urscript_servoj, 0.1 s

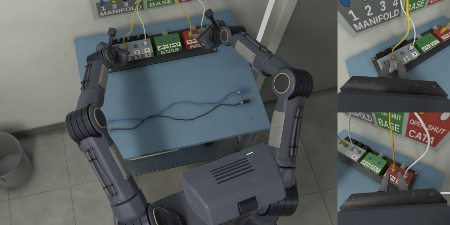R joints 8 55 15 64 -13 25 145, 744 -142 101, 59 35 -72, 56 -83 5, 21. L joints 5 53 6 66 1 24 135, 740 158 100, 60 -34 -73, -54 -84 -5, 21. Torso joints 530. Base. Camera -170 176 1543, 39 -9 -92, -21 -98 0
servoj([0.1414, 0.9637, 0.2676, 1.1189, -0.2348, 0.4449, 2.5282]) # right
rq_move(207) # right
servoj([0.0867, 0.9290, 0.1133, 1.1504, 0.0187, 0.4241, 2.3639]) # left
rq_move(207) # left
set_torso([0.530])
set_base([0.000, 0.000, 0.0000])

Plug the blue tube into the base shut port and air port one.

servoj([0.0907, 0.8996, 0.1980, 1.1275, -0.2915, 0.6114, 2.4976]) # right
rq_move(178) # right
servoj([0.0140, 0.8671, 0.0082, 1.1591, -0.0503, 0.5897, 2.3791]) # left
rq_move(188) # left
set_base([0.000, 0.000, 0.0006])
